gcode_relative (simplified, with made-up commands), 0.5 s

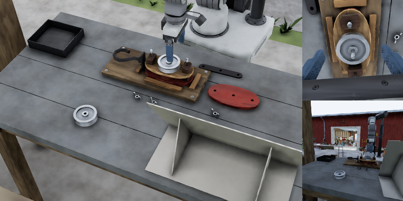R 438 55 975, 0 1 -100, 99 16 0, 96. Base. Camera 1413 615 1932, -56 -39 -73, -53 84 -4

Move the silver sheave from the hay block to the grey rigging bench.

G91 G1 X1.5 Y-19.8 Z-58.5
